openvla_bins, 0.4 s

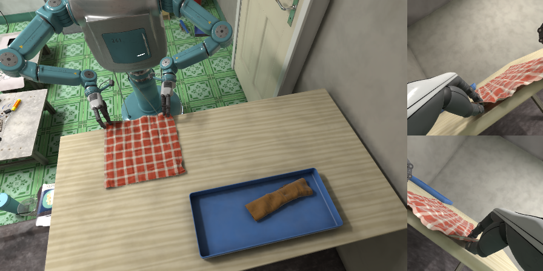R -414 -56 1057, 35 87 34, 16 30 -94, 17, tips 16 34 125, 21 48 125, 4 85 125. L -169 -103 1083, -5 96 29, -16 -29 94, 15, tips 15 -38 126, 22 -51 126, 4 -84 126. Base. Camera 877, -2 -54 -84

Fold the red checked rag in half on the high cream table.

130 126 108 174 118 133 2 128 130 128 128 128 128 128 128 128 130 125 108 176 119 132 1 128 123 126 127 131 127 128 130 127 128 128 128
